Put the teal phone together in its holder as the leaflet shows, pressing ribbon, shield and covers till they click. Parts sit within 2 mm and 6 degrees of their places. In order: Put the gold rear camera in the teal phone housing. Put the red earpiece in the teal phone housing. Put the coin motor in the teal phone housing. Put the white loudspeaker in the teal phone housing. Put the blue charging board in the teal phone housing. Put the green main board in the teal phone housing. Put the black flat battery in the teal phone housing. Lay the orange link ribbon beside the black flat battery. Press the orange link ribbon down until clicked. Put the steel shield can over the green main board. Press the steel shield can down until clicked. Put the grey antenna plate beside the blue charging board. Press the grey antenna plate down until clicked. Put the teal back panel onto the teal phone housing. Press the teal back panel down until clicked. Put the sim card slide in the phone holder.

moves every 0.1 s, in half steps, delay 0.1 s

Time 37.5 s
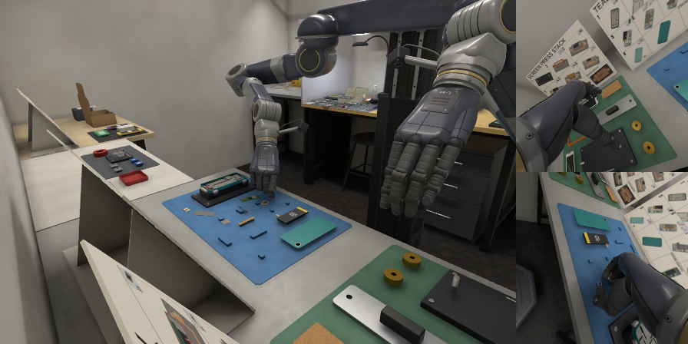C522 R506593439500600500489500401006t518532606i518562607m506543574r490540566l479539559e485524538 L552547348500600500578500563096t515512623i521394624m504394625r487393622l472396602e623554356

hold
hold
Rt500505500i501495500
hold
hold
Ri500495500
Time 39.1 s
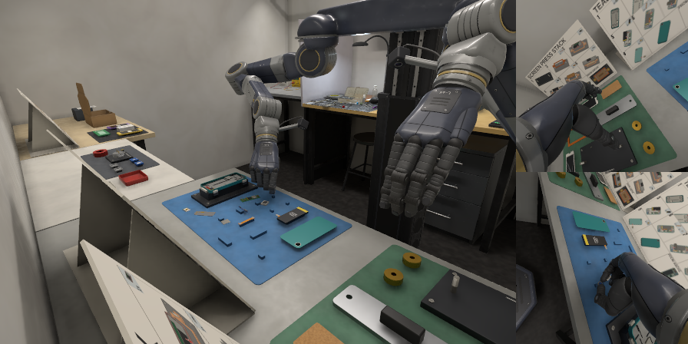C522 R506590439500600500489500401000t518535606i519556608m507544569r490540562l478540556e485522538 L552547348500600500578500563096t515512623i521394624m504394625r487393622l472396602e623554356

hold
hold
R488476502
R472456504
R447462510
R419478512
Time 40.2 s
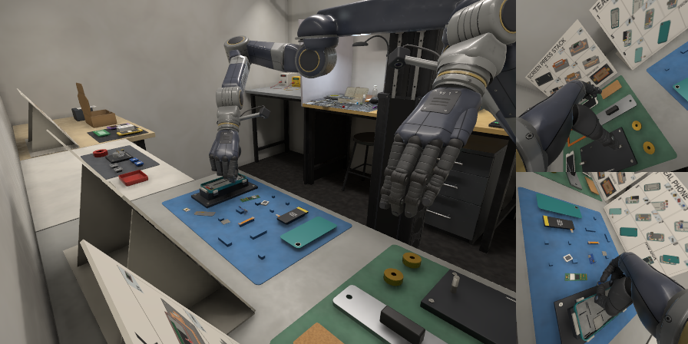C522 R476582443500600500489500401000t518535606i519555608m507543569r490541561l478540555e485501540 L552547348500600500578500563096t515512623i521394624m504394625r487393622l472396602e623554356

R423504511
R447506508
R470508504
R488508502
R498506500
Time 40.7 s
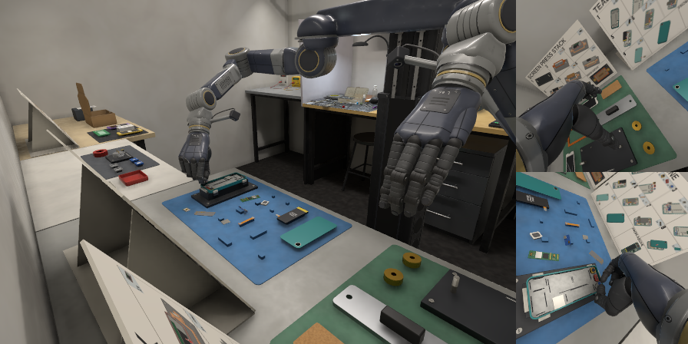C522 R458583445500600500489500401000t518535606i519555608m507543569r490541561l478540555e485510541 L552546348500600500578500563096t515512623i521394624m504394625r487393622l472396602e623554356

hold
R502500502
hold
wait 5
R500502500
R500504500e495496493
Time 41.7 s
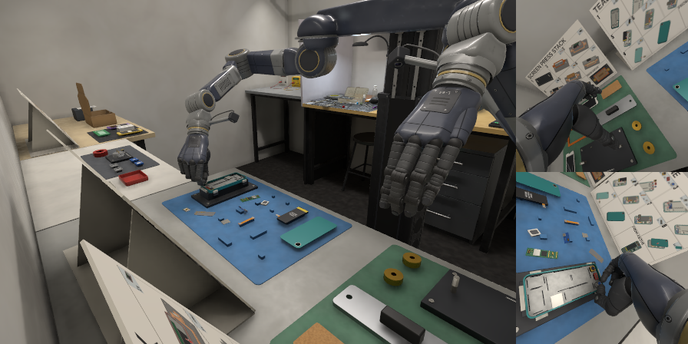C522 R457584445500600500489500401000t518535606i519555608m507543569r490541561l478540555e485510541 L552546348500600500578500563096t515512623i521394624m504394625r487393622l472396602e623554356

R502506500e495496493
Re497500496
hold
Ri500497498
hold
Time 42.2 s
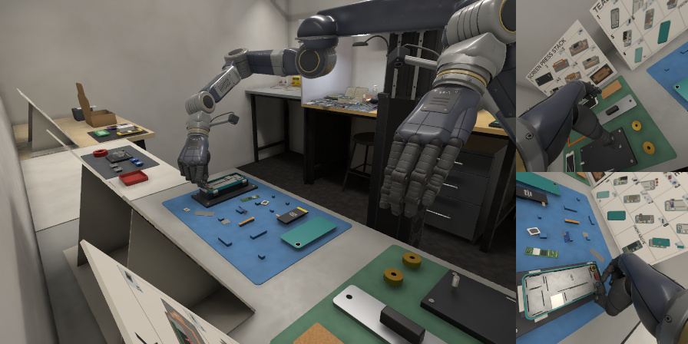C522 R457586445500600500489500401000t518535606i519555608m507543569r490541561l478540555e484510540 L552546348500600500578500563096t515512623i521394624m504394625r487393622l472396602e623554356

hold
R502500502
hold
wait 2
Rt500501499i500499499
Rt500501500i500499500
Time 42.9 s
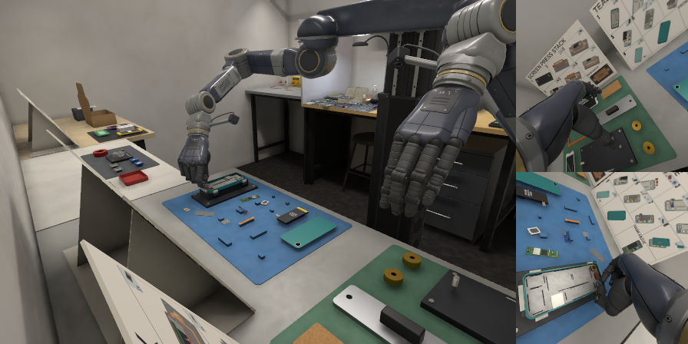C522 R457586445500600500489500401000t518535607i519555608m507543569r490541561l478540555e484510540 L552546348500600500578500563096t515512623i521394624m504394625r487393622l472396602e623554356

Rt500498500i500502500
Rt500497500i500503500
Rt500495500i499505500
Rt500498500i499505500m500500502r500500502l500500502
Rm500499503
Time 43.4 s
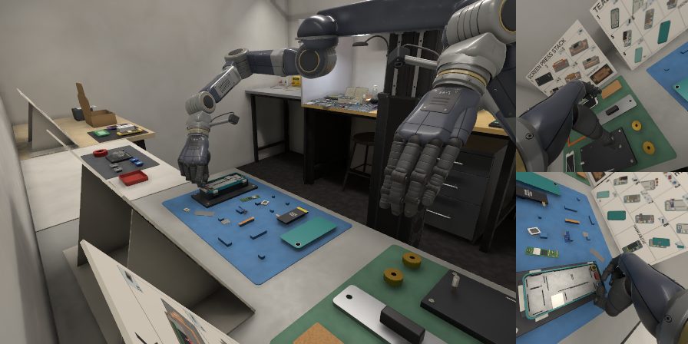C522 R457586445500600500489500401005t517531606i518559608m507543569r490541561l478540555e484510540 L552546348500600500578500563096t515512623i521394624m504394625r487393622l472396602e623554356

Rt500501500m500499503
R500492502m500500502r500500502l500500501
R500480502m500500502r500500502l500500501
R502468500r500500502
R504460499m500501502
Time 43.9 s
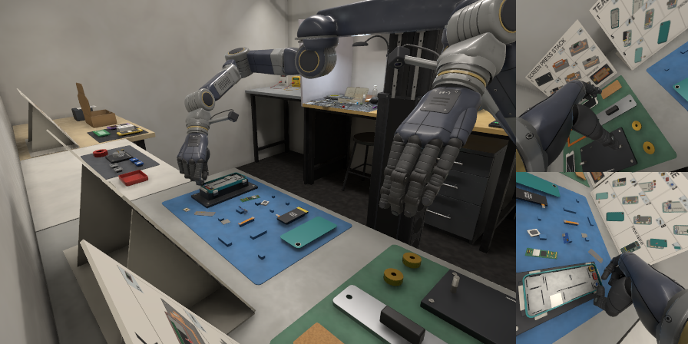C522 R457583445500600500489500401005t517532606i518562608m507543572r490541564l478540558e485509541 L552547348500600500578500563096t515512623i521394624m504394625r487393622l472396602e623554356

R502466500r500499501l501499501
Rr500499501
R502496502
Rl500500501
hold
Rt504502501i500503502m499500501
Rt524513502i498519509m499502517r500499505l500500501
